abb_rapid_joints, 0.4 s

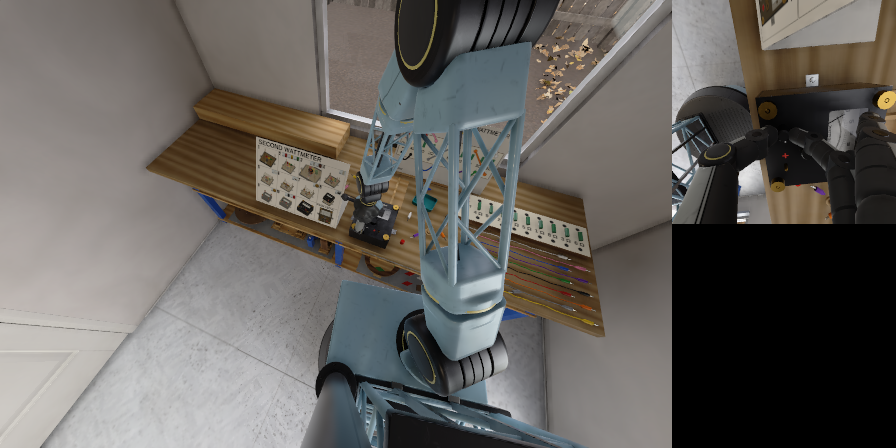R joints -29 32 -4 134 1 11 43, 479 193 852, 5 -1 -100, 95 -31 5, 12, tips 0 -20 175, 30 105 172, 0 16 177, -30 100 175. Torso joints 528. Base. Camera 5 216 1661, 48 10 -87, 20 -98 0
MoveAbsJ [-29.4,32.2,-4.0,134.4,1.1,11.4,43.3], vmax, fine, tool0;
g_MoveTo 12.4;
Set_thumb [0.0,-19.8,175.3];
Set_index [30.3,105.1,172.1];
Set_middle [0.0,15.9,177.3];
Set_ring [-30.3,99.9,174.6];
Set_torso [527.5];
Set_base [0.0,0.0,0.0];

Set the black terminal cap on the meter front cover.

MoveAbsJ [-29.3,32.1,-4.0,134.4,1.1,11.5,43.2], vmax, fine, tool0;
g_MoveTo 14.3;
Set_thumb [0.0,-20.8,175.3];
Set_index [30.3,106.1,171.6];
Set_middle [0.0,17.0,177.5];
Set_ring [-30.3,99.5,174.8];
Set_base [0.1,0.0,0.0];
